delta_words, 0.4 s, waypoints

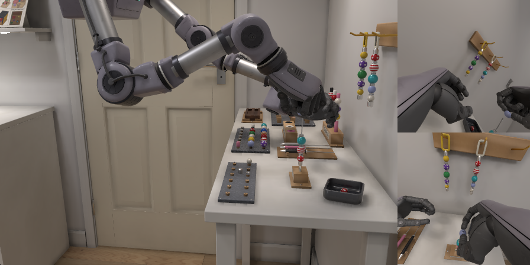R 227 176 819, 12 90 42, 91 7 -40, 3, tips 15 33 108, 22 58 109, 5 44 69, -12 41 60, -27 39 55. L 296 196 917, -17 19 -97, -93 29 22, 21, tips 15 -29 125, 22 -65 126, 5 -65 125, -12 -65 122, -32 -65 109. Base. Camera 338, -1 25 97, 100 2 0

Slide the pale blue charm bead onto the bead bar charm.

R right 3 down 3 away 1 tipaway 0 close 3t501502499i500498499m500500500r500500500l500500500 L right 0 close 1t500499500i500500500m500500500r500500500l500500500 B500500500
